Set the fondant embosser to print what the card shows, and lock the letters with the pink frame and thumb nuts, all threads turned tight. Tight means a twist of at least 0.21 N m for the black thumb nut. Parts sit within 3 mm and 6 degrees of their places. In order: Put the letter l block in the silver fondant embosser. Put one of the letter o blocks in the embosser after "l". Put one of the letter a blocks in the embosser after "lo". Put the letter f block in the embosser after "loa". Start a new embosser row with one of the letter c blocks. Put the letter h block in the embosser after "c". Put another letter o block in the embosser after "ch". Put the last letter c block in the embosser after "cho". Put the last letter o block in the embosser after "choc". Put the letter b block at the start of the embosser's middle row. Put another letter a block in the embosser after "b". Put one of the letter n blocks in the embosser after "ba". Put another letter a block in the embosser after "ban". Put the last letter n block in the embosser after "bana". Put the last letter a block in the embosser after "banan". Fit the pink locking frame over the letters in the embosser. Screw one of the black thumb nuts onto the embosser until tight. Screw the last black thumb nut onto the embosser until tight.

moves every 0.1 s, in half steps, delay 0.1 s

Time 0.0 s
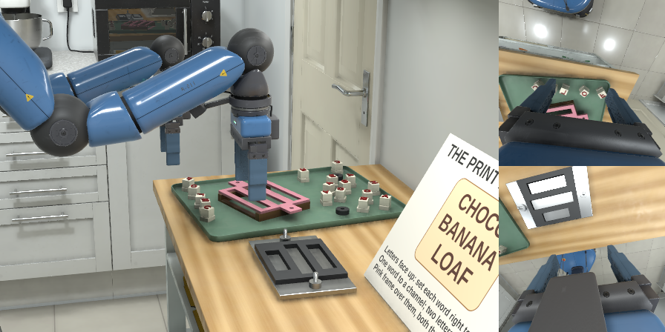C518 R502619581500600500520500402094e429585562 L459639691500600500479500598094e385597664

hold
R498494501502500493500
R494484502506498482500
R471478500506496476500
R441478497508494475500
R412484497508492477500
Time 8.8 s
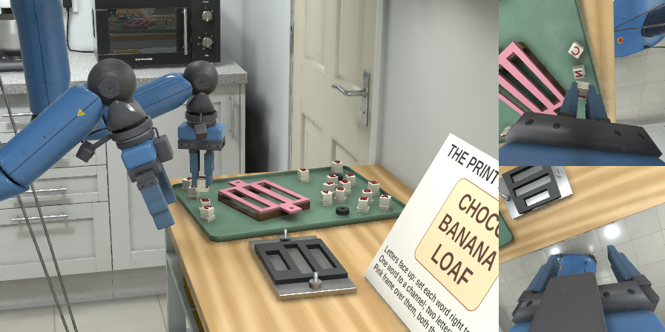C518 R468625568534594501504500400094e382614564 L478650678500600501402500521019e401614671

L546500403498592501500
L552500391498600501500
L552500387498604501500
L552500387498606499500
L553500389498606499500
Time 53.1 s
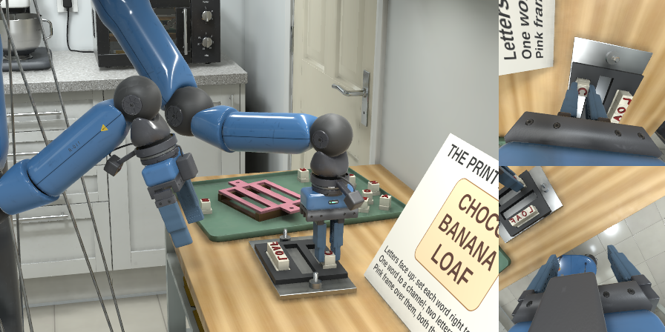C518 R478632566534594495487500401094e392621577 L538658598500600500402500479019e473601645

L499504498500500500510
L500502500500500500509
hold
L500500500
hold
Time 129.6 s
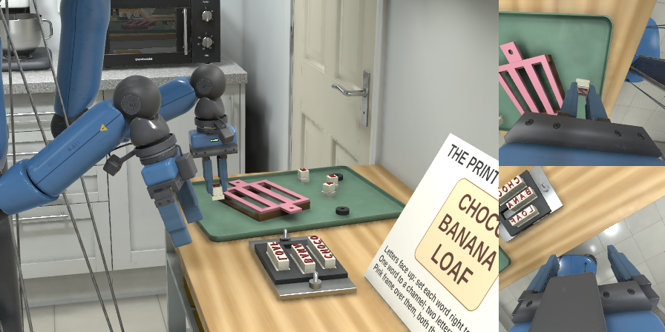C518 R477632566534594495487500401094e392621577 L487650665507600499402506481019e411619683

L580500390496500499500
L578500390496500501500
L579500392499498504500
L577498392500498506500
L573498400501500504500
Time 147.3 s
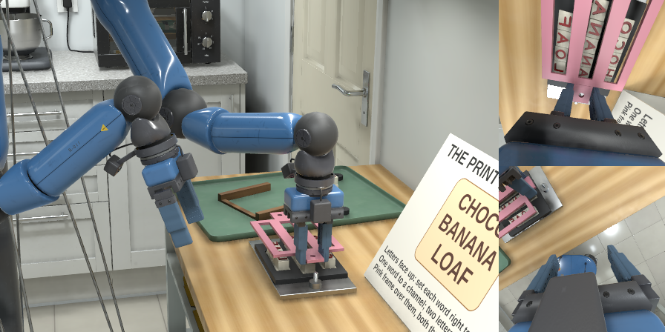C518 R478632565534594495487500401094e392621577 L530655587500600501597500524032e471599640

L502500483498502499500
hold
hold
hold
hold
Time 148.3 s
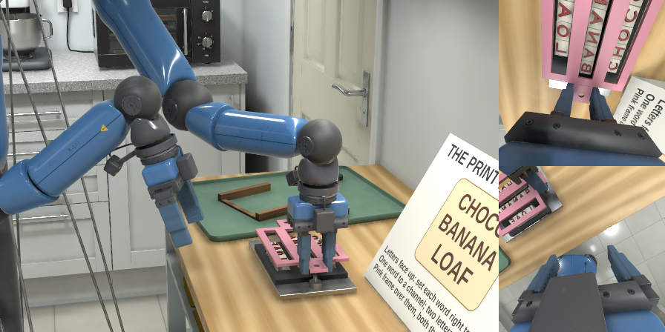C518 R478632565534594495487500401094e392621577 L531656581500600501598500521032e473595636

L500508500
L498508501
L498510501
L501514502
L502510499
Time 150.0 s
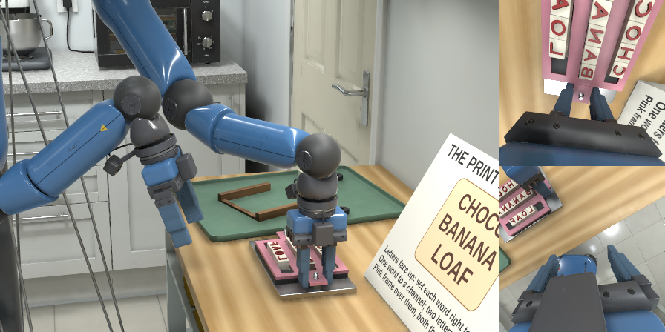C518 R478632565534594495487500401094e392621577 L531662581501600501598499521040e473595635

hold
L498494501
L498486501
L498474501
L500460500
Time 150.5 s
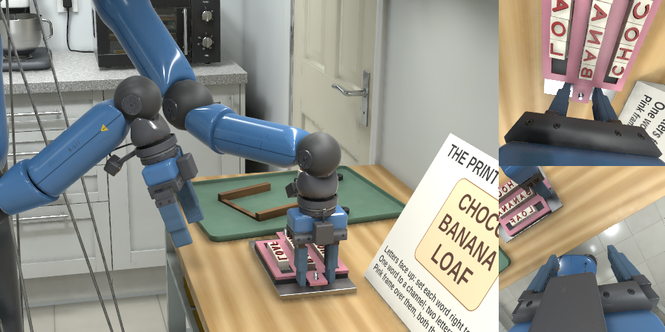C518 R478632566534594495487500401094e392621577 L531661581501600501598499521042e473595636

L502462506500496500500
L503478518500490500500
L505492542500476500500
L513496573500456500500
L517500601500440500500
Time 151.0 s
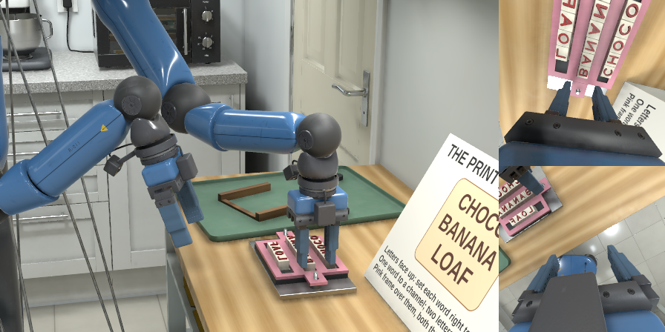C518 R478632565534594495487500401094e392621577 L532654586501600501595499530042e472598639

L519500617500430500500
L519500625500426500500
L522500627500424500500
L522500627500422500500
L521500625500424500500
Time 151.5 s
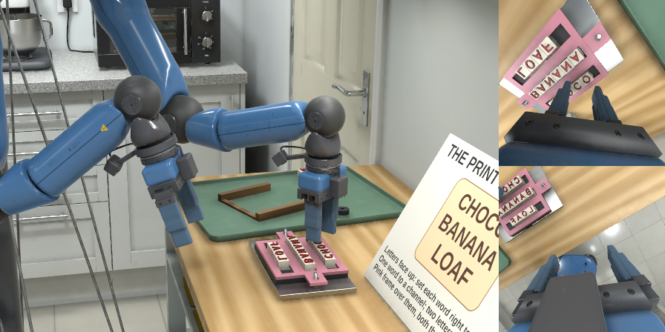C518 R478632566534594495487500401094e392621577 L537654617500600501557499582042e468608656

L521500625500424500500
L520500627502424499500
L520500627502424499500
L522500627500424500500
L522500627500424500500
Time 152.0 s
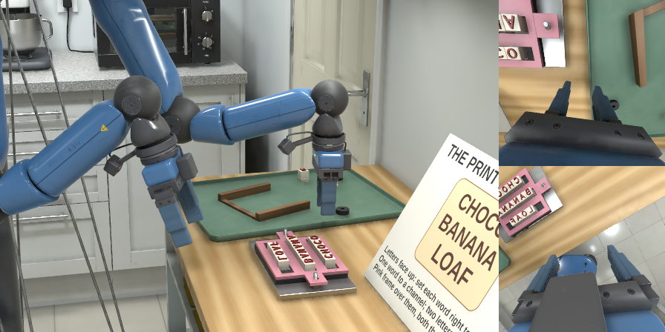C518 R478632566534594495487500401094e392621577 L543654652500600500487500599042e466612670

L522500627502424499500
L522498627502424499500
L522498627500424500500
L520500623500426500500
L518504615502430499500
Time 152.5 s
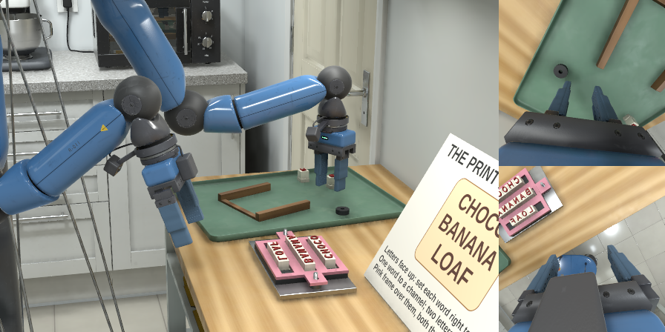C518 R478632565534594495487500401094e392621577 L549654687500600500424500565042e470610682

L516510599502440499500
L512524569501458498500
L506528540502476499500
L502516516500490500500
L501504504
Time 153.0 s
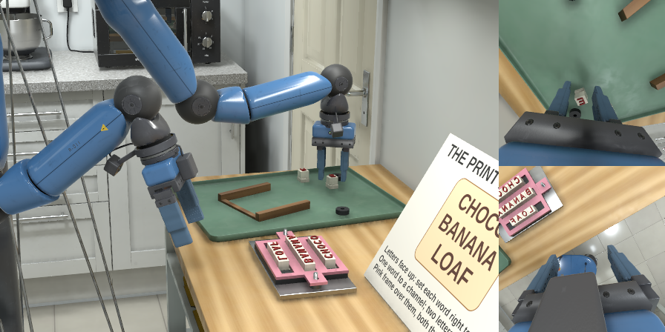C518 R478632566534594495487500401094e392621577 L552659710500600500402500522042e475607691

hold
hold
hold
L501490504
L503480512500498500500
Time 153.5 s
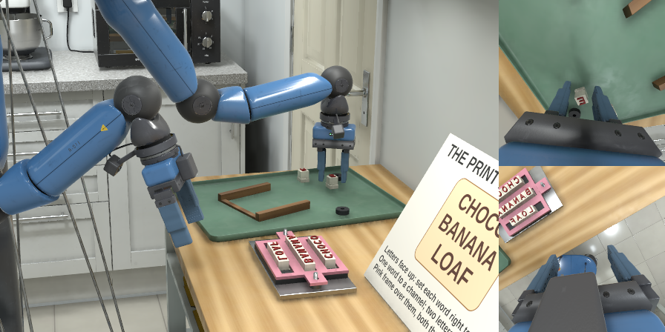C518 R478632566534594495487500401094e392621577 L552659711500600500402500521042e475606691

L508474531
L511476549500496500500
L514488560500494500500
L515502564500494500500
L514518552
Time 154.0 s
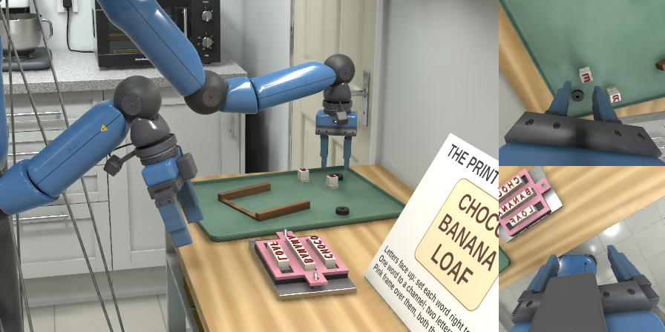C518 R478632565534594495487500401094e392621577 L555654722500600500401500517042e479603696

L509528535502498499500
L503522518
L502508506
hold
hold
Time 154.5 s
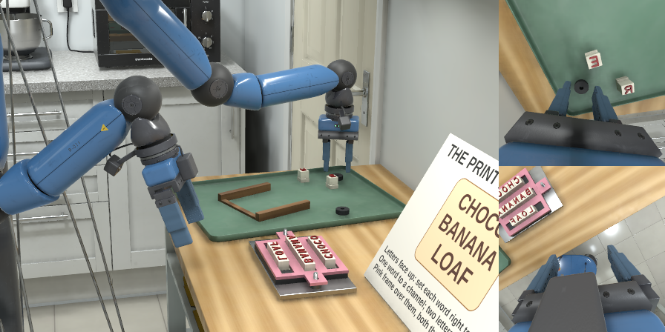C518 R478632566534594495487500401094e392621577 L557659729500600500401500516042e482599700

hold
L501504502
L501508504
L501512502
L500516500
L500518500
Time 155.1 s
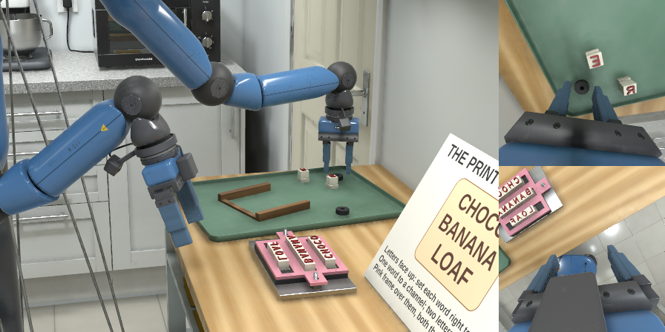C518 R478632566534594495487500401094e392621577 L557661730500600500401500516042e483599701

L500518500
L500512500
L500506500500500500481
hold
hold
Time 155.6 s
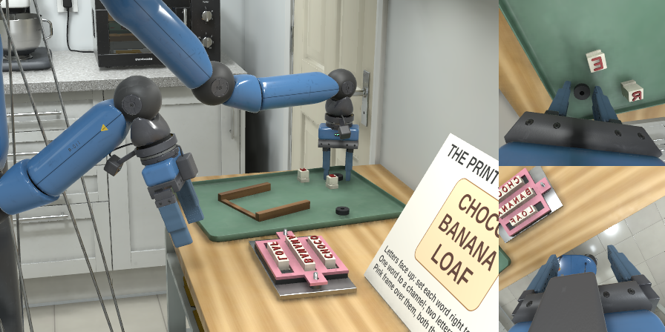C518 R478632566534594495487500401094e392621577 L557665730500600500401500516042e483599701

hold
hold
hold
L500498500
L500490500500500500492
L500478500
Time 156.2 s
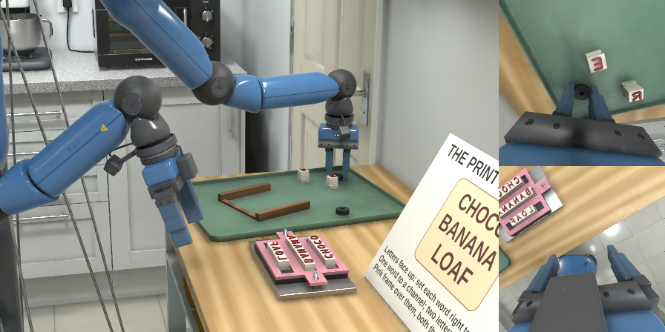C518 R478632566534594495487500401094e392621577 L557665730500600500401500516028e483599701

L500462500
L498452499
L495462489498496501500
L489478474498492501500
L479492446500486500500
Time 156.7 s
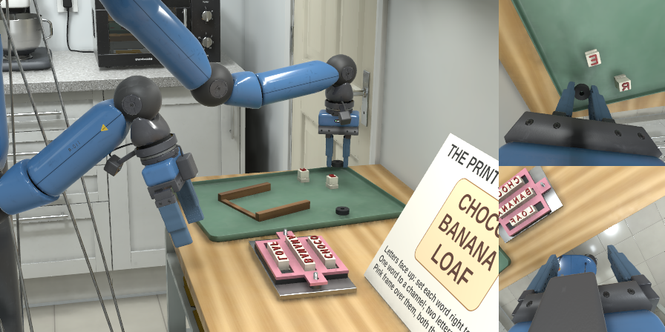C518 R478632566534594495487500401094e392621577 L557656729500600500401500514028e482600700

L469498415500478500500
L458500391501470502500
L455500378500464500500
L453500372500464500500
L451500370498464501500
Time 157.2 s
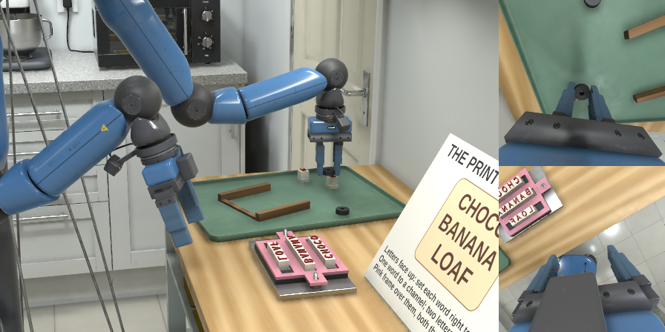C518 R478632566534594495487500401094e392621577 L548654705501600501400501491028e471609688

L451502370498462501500
L451502370498462501500
L453500370498464501500
L453500370498464501500
L453500370498464501500
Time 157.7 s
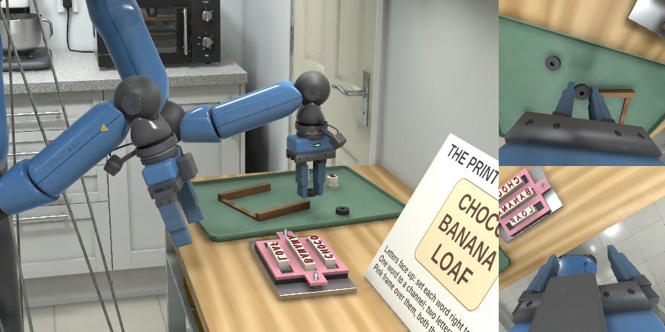C518 R478632566534594495487500401094e392621577 L535654669501600501409501458028e457616676

L451502372498464501500
L456500381498466501500
L461500394498470501500
L473502422498478501500
L485504452500486500500
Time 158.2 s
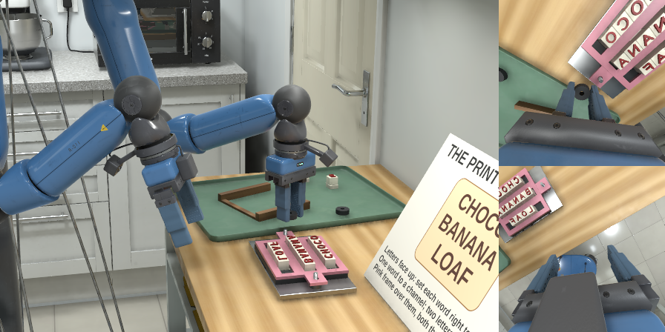C518 R478632565534594495487500401094e392621577 L522654636501600500427501431028e452617668

L494502477
hold
L500500500498500501500
hold
hold
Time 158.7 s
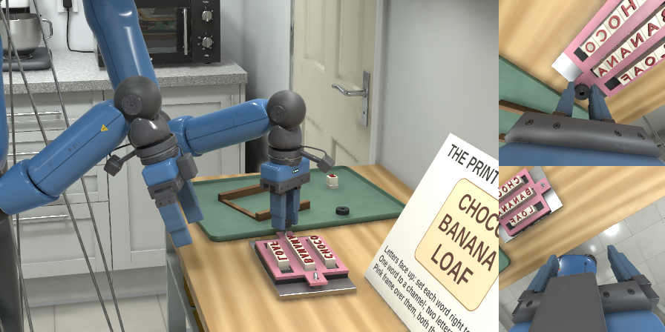C518 R478632566534594495487500401094e392621577 L520655630500600500432500427028e452617666

hold
L502502499
L504504499
L504506499
L502510499
L500510500
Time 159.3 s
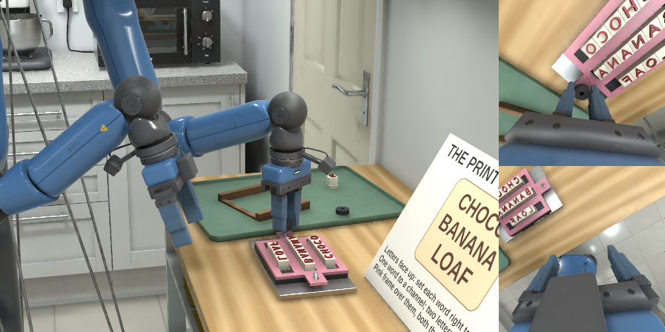C518 R478632566534594495487500401094e392621577 L521656630500600500432500427028e452617666

L500500500
hold
hold
hold
hold
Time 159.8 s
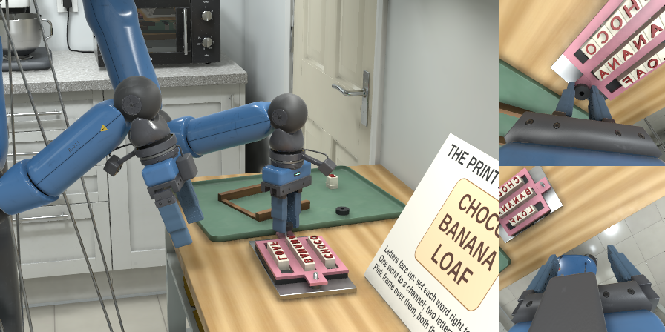C518 R478632566534594495487500401094e392621577 L521657630500600500432500427028e452617666

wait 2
L501500502
L501504502
L501506502
L501508502
hold
L502504501
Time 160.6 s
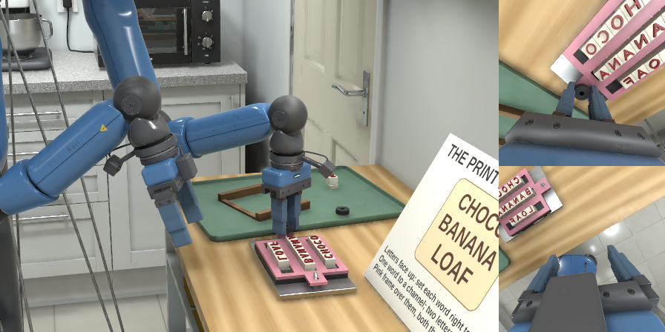C518 R478632565534594495487500401094e392621577 L520658630500600499432500427028e452617666

L502504501
hold
hold
L502506501
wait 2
L501506502
hold
L501508504
hold
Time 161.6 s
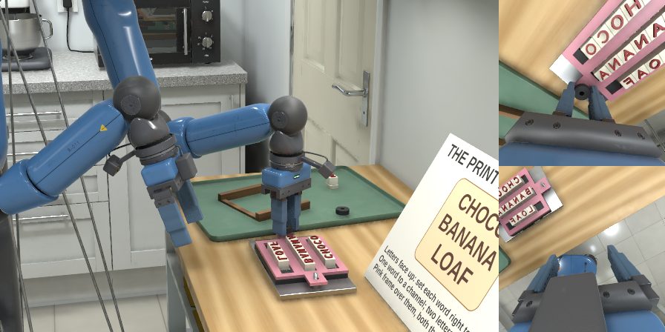C518 R477632565534594495487500401094e392621577 L520658630500600500432500427028e452617666

L503506503
hold
L505506505
L505506503
L504506501
hold
L504506499
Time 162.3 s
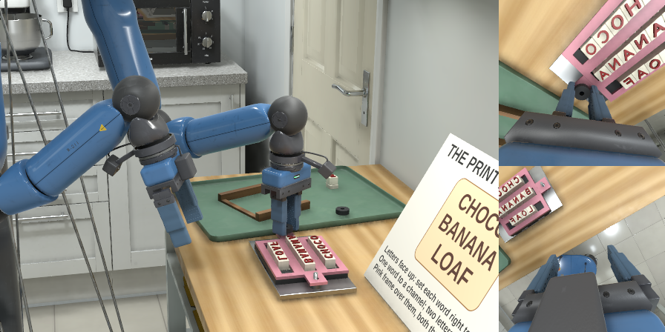C518 R477632565534594495487500401094e392621577 L520658630500600500432500427028e452617666

hold
L502508499
L501506498
L499506498
L498506501
hold
L496506501
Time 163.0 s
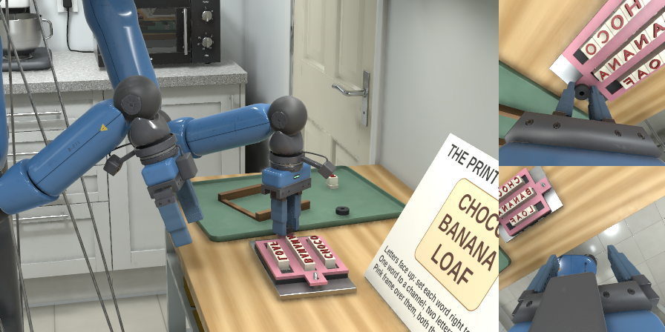C518 R478632566534594495487500401094e392621577 L520658630500600500432500427028e452617666

L497506503
hold
L497506505
L498508507
hold
L500506508
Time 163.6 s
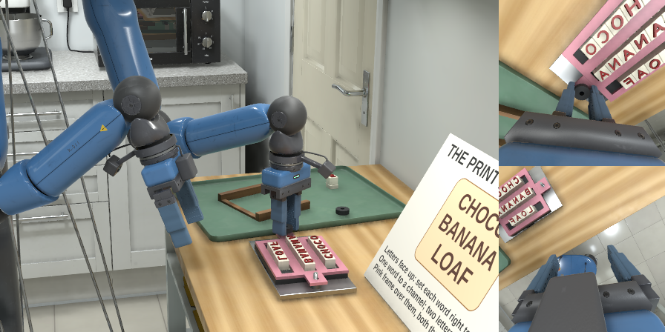C518 R477632565534594495487500401094e392621577 L520658630500600499432500427028e451617667

L500508508
L502508508
L505508509
L506508509
L506508507
L505508505
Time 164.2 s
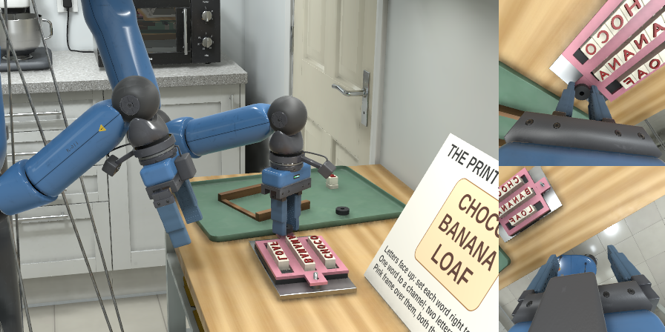C518 R477632565534594495487500401094e392621577 L520658630500600499432500427028e452617667

L502508501
L500506500
L498506499
L498508499
L496508499
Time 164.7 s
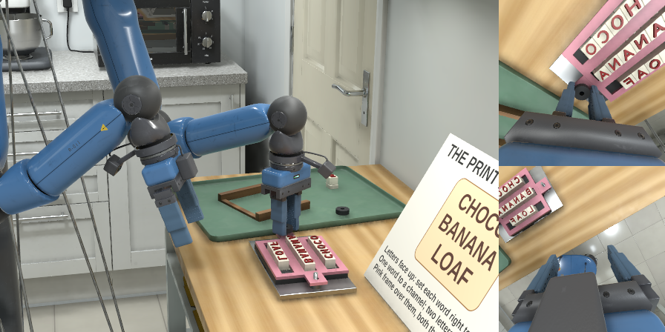C518 R478632566534594495487500401094e392621577 L520658630500600499432500427028e451617667

L496506499
hold
L497506497
L495506495
hold
L494508493
L491506490
hold
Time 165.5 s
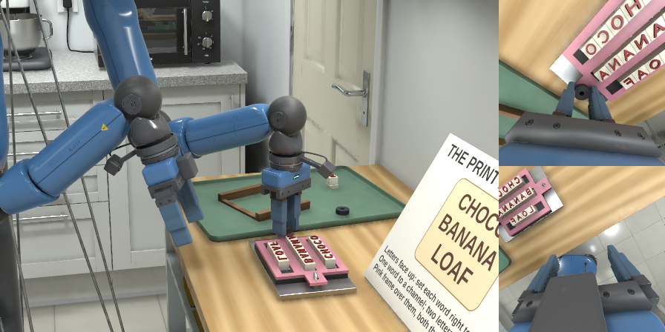C518 R478632566534594495487500401094e392621577 L520658630501600500432501427028e451617666

L499500498500500500500
hold
hold
hold
hold
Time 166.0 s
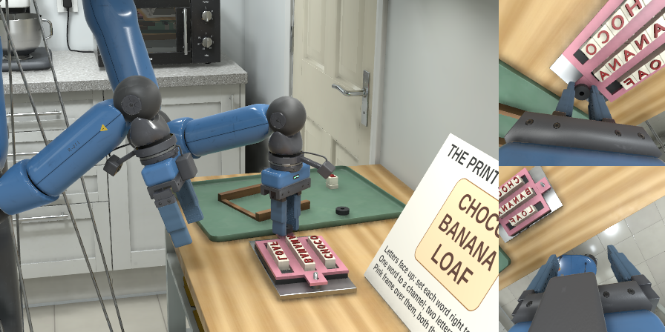C518 R477632565534594495487500401094e392621577 L520658630501600501432501427028e451617666

L499500496499528502500
L499500496499560502500
L499500496499586502500
L499500496499606502500
L499500498499616502500
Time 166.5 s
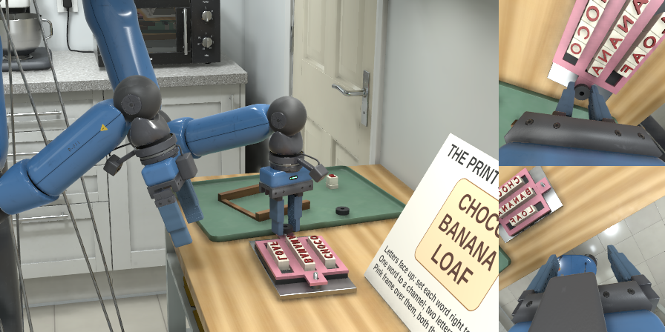C518 R478632566534594495487500401094e392621577 L520658630500600500409501458028e451617666

L499500498501618502500
L499500498501618502500
L499500498501618502500
L499500498500618500500
L499500498500618500500
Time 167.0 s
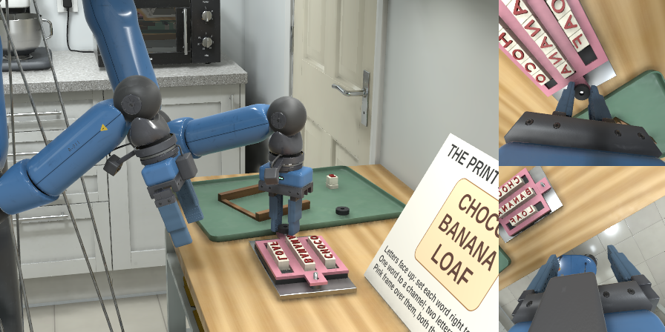C518 R478632566534594495487500401094e392621577 L520658630500600500421500561028e451617666

L501500498501618502500
L501500498501618502500
L501500498500618500500
L501500498500618500500
L501500498500618500500
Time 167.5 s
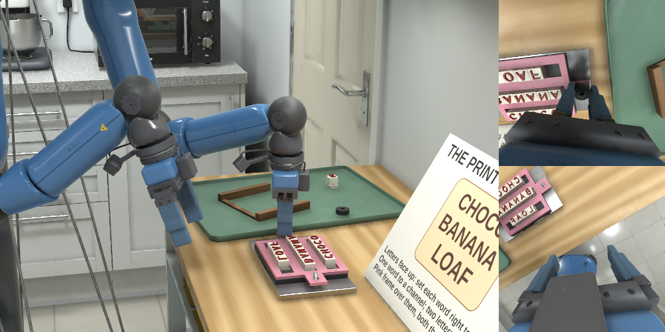C518 R477632566534594495487500401094e392621577 L520658630500600500519500598028e451617666

L501500498500618500500
L501500498500618500500
L501500498498618501500
L501500498498618501500
L501500496500618500500
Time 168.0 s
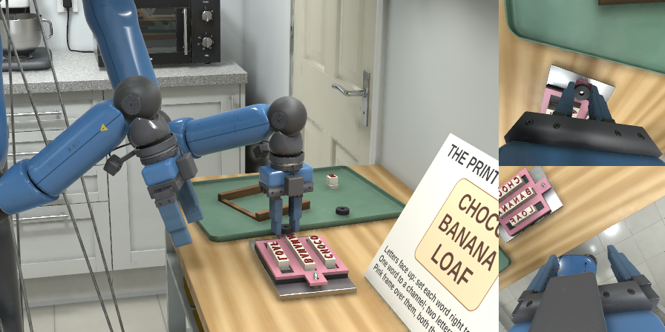C518 R478632566534594495487500401094e392621577 L520658630500600500596500527028e451617667

L501500496500618500500
L501500496498618501500
L501500496498618501500
L501500496500618500500
L501500496500618500500
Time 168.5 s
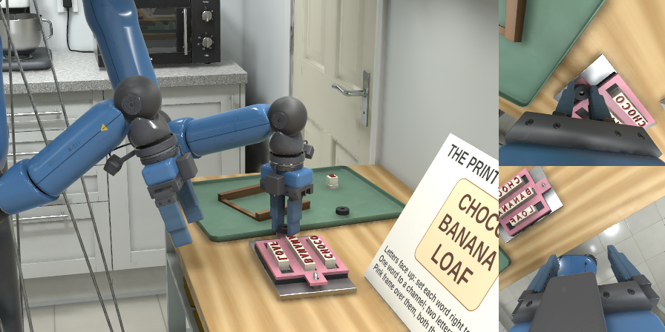C518 R478632566534594495487500401094e392621577 L520658630500600500567500426028e452617666

L501500496500614500510
L499500496500596500507
L499500496500574500500
L499500496500542500500
hold
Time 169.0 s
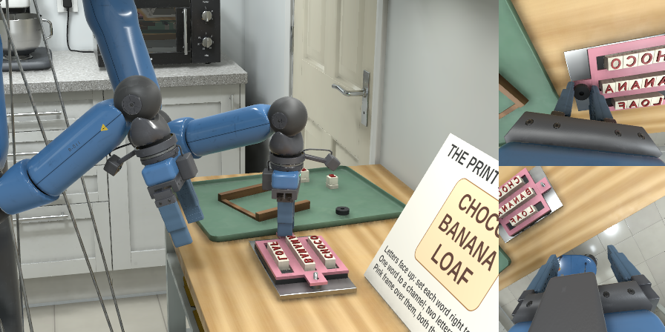C518 R478632566534594495487500401094e392621577 L520658630500600500480500402035e452617666

L500498500
hold
hold
hold
hold
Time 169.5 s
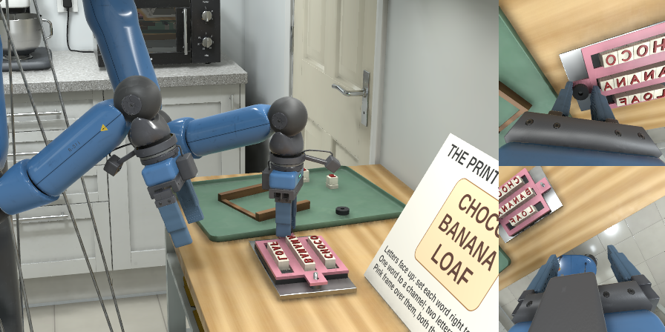C518 R478632566534594495487500401094e392621577 L521658629500600500474500403035e452617666

L500500500500472500500
L499500502500438500500
L499500502500410500500
L501500502500394500500
L500500500500386500500
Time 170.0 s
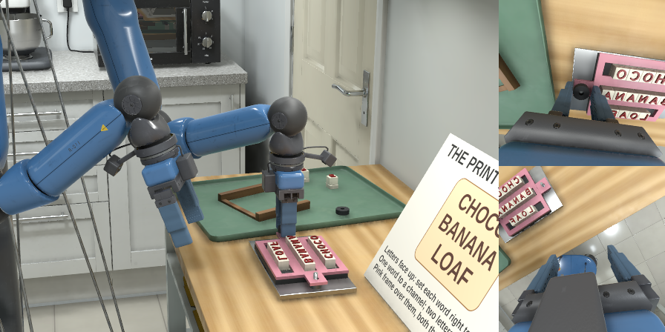C518 R478632566534594495487500401094e392621577 L520658630500600500526500403035e451617666

L500500500500384500500
L498500501500384500500
L498498501500384500500
L498498501500384500500
L500500500500384500500
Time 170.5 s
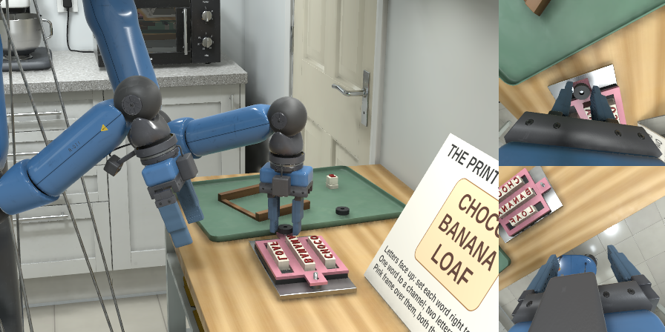C518 R478632566534594495487500401094e392621577 L520658630500600500598500479035e451617666

L500500500500384500500
L500500500500384500500
L500500500500384500500
L500500500500384500500
L500498500498384501500
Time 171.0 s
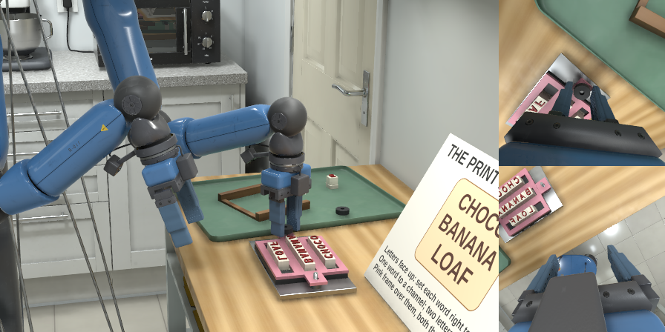C518 R478632566534594495487500401094e392621577 L520658630500600500563500578035e451617666

L500498500498384501500
L500500500500384500500
L498500499500384500500
L499498498500384500500
L500498500500384500500
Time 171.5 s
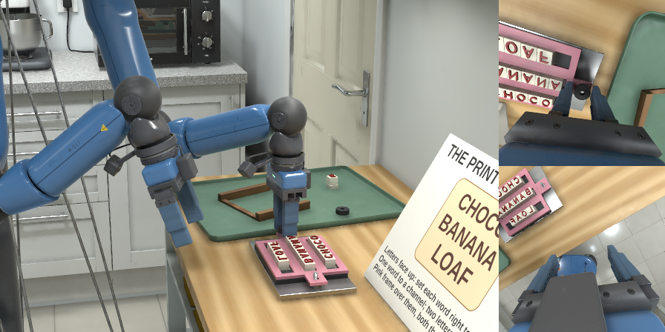C518 R478632566534594495487500401094e392621577 L520658630500600500459500591035e451617666

L500500500500384500500
L500500500500382500500
L500500500500384500500
L500500500500384500500
L500500500500384500500
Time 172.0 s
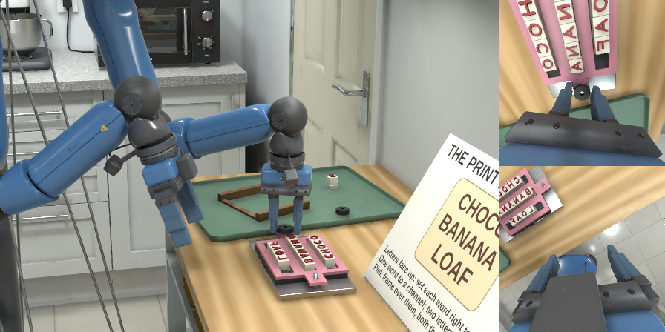C518 R478632566534594495487500401094e392621577 L520658630500600500400500504035e452617666

L500498500500388500487
L500498500500404500500
L500500500500426500500
L498500501500458500500
L498500501500486500500
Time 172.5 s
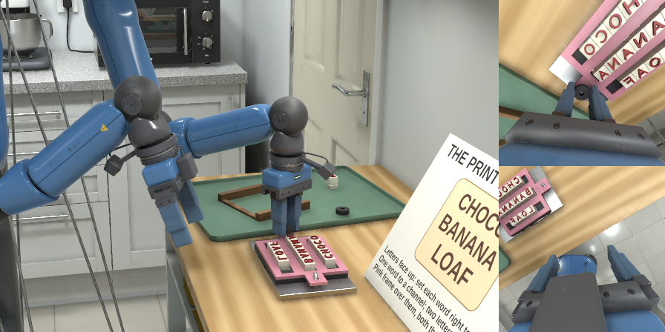C518 R478632566534594495487500401094e392621577 L520658630500600500432500426029e452617666

hold
L498500501500500500490
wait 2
L498500501500530500500
L498500501500562500500
L498500501500590500500
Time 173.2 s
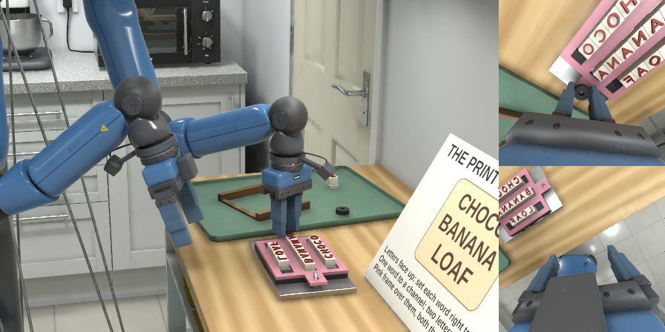C518 R478632565534594495487500401094e392621577 L520658630500600500423500436029e452617666

L498500501500606500500
L500500500500614500500
L500500500500616500500
L500500500500616500500
L501500502500616500500
